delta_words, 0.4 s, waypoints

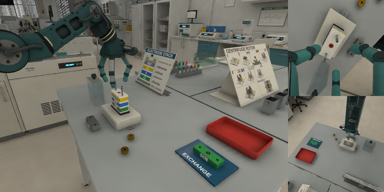R -115 209 623, -1 100 0, -85 -1 -53, 71, tips 0 -44 153, 37 22 152, -38 22 152. Base. Camera 385, 0 41 91, 100 0 0

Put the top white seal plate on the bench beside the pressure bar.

R right 4 down 54 away 3 tipaway 0 open 1t500500500i500500500m500500500 B500500500
